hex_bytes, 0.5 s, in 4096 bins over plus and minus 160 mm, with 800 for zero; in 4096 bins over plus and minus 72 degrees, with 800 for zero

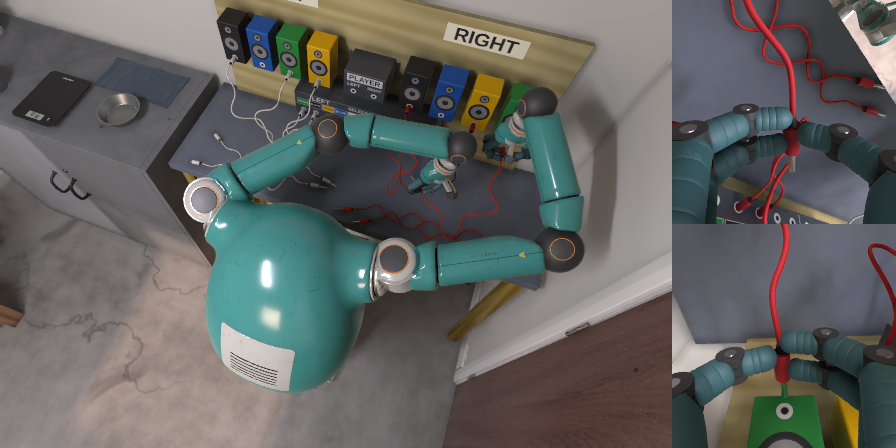R 434 873 654, 6 98 18, -95 0 33, 4, tips 0 -14 130, 12 5 132, -12 10 131. L 243 974 614, -18 97 13, -92 -12 -37, 4, tips 0 17 131, 12 -3 132, -12 -4 133. Base. Camera 1978, 1 89 46, 100 -1 0

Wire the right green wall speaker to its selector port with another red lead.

800800800800800800FFF80080080080080080080080080062270887E84678AB71FFF800800800800800800800800800800800800
